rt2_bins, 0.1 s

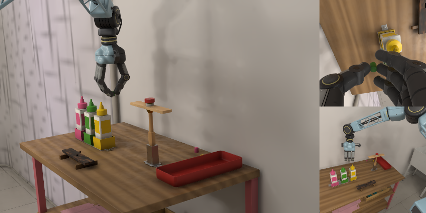R 759 445 219, 2 5 -100, -99 13 -1, 11, tips 0 -17 176, 30 13 177, 0 17 179, -30 13 177. Camera 165 -1229 516, 42 88 -21, 90 -44 -5

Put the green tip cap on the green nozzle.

0 115 140 135 128 126 141 255 128 128 128 128 128 128 128 128 128 128 128 128
